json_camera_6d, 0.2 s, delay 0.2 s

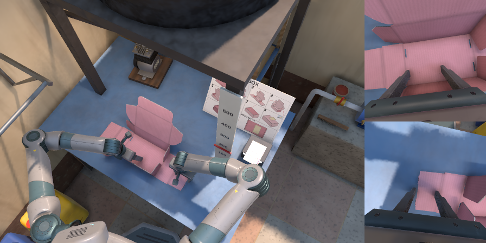R 5 280 1575, 1 41 91, -85 -47 22, 64. L -268 173 1645, 20 22 95, 85 44 -28, 104. Base. Camera 1548, -7 -44 -89
{"right": {"position": [0.005, 0.280, 1.575], "rotation": [-0.520, 0.780, -0.348, -0.854, -0.469, 0.225], "gripper": 0.064}, "left": {"position": [-0.268, 0.173, 1.645], "rotation": [0.482, -0.870, 0.105, 0.854, 0.439, -0.280], "gripper": 0.104}, "base": [0.000, 0.000, 0.000]}

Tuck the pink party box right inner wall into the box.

{"right": {"position": [-0.007, 0.272, 1.577], "rotation": [-0.521, 0.779, -0.349, -0.854, -0.470, 0.225], "gripper": 0.063}, "left": {"position": [-0.265, 0.181, 1.659], "rotation": [0.477, -0.871, 0.113, 0.857, 0.433, -0.279], "gripper": 0.104}, "base": [0.000, 0.000, 0.000]}
